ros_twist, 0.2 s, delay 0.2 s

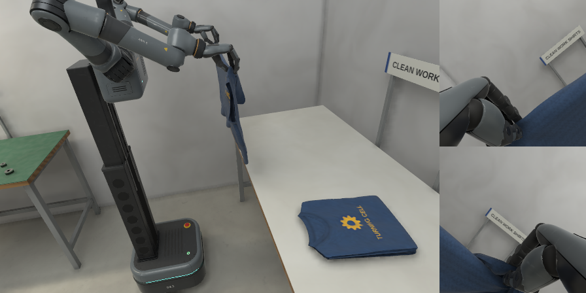R 499 -281 1402, 46 4 -89, 89 5 46, 0, tips 15 36 124, 24 49 124, 6 49 125, -13 46 120. L 507 312 1406, 46 -4 -89, -88 8 -46, 1, tips 16 -36 124, 24 -52 125, 6 -54 126, -13 -48 121. Base. Camera 340 -1249 1655, 7 86 -51, 98 -14 -11

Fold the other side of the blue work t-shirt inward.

right_twist: {linear: {x: 0.000, y: 0.000, z: 0.000}, angular: {x: 0.00, y: 0.00, z: 0.00}}
right_gripper: {position: 0.000}
right_thumb: {thumb_x: 0.000, thumb_y: 0.000, thumb_z: 0.000}
right_index: {index_x: 0.000, index_y: 0.000, index_z: 0.000}
right_middle: {middle_x: 0.000, middle_y: 0.000, middle_z: 0.000}
right_ring: {ring_x: 0.000, ring_y: 0.000, ring_z: 0.000}
left_twist: {linear: {x: 0.000, y: 0.000, z: 0.000}, angular: {x: 0.00, y: 0.00, z: 0.00}}
left_gripper: {position: 0.000}
left_thumb: {thumb_x: 0.000, thumb_y: 0.000, thumb_z: 0.000}
left_index: {index_x: 0.000, index_y: 0.000, index_z: 0.000}
left_middle: {middle_x: 0.000, middle_y: 0.000, middle_z: 0.000}
left_ring: {ring_x: 0.000, ring_y: 0.000, ring_z: 0.000}
cmd_vel: {linear: {x: 0.000, y: 0.000}, angular: {z: 0.00}}
